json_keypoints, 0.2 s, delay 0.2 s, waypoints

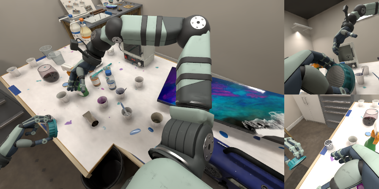R 478 -182 1119, -36 71 -60, 91 15 -38, 81, tips 13 -10 103, 18 86 105, 3 89 105, -11 90 102. L 469 -31 1050, -26 -80 -54, -56 58 -59, 49, tips 13 -7 104, 20 -67 105, 5 -69 105, -9 -36 47. Base. Head -53 50. Camera 103 -97 1445, 39 -50 -78, -80 -60 -1
{"right": {"points": [521.2, -267.3, 1191.1, 431.8, -189.1, 1137.9, 523.8, -174.3, 1100.1], "thumb": [12.5, -10.2, 103.3], "index": [17.7, 86.3, 105.2], "middle": [3.2, 89.4, 105.5], "ring": [-10.6, 89.7, 102.2]}, "left": {"points": [500.2, 65.2, 1115.0, 450.2, -11.1, 1029.8, 488.6, -50.8, 1070.5], "thumb": [13.0, -6.7, 104.5], "index": [20.0, -67.1, 105.3], "middle": [5.0, -68.8, 104.9], "ring": [-9.0, -35.7, 47.3]}, "base": [0.0, 0.0, 0.000], "head": [-0.927, 0.867]}

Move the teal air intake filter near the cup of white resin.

{"right": {"points": [519.0, -280.9, 1205.0, 429.3, -230.0, 1125.6, 522.6, -199.5, 1103.5], "thumb": [12.6, -10.3, 103.6], "index": [17.9, 89.2, 104.0], "middle": [4.7, 88.8, 105.4], "ring": [-10.6, 89.9, 102.1]}, "left": {"points": [489.3, 40.2, 1113.5, 444.1, -20.2, 1016.4, 465.8, -59.7, 1045.8], "thumb": [14.8, -33.6, 100.6], "index": [18.8, -53.1, 103.2], "middle": [5.4, -54.7, 101.7], "ring": [-9.1, -35.8, 47.3]}, "base": [0.2, -0.1, 0.000]}
